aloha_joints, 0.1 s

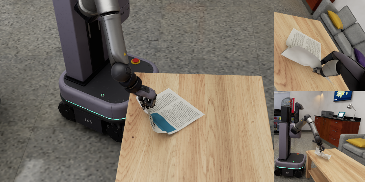R joints 144 22 -33 101 -125 43 62, 447 -360 529, -7 -7 -100, 80 59 -10, 0, tips 12 34 105, 14 45 106, 5 37 58, -9 35 51. Torso joints 365. Camera 1109 -1379 1699, -42 61 -67, 85 53 -5
[2.507, 0.382, -0.570, 1.756, -2.179, 0.743, 1.079, 0.00, 0.012, 0.034, 0.105, 0.014, 0.045, 0.106, 0.005, 0.037, 0.058, -0.009, 0.035, 0.051, 0.365]

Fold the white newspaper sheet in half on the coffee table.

[2.413, 0.164, -0.590, 1.723, -2.228, 0.749, 1.265, 0.00, 0.013, 0.040, 0.103, 0.015, 0.038, 0.103, 0.005, 0.037, 0.058, -0.009, 0.035, 0.051, 0.365]
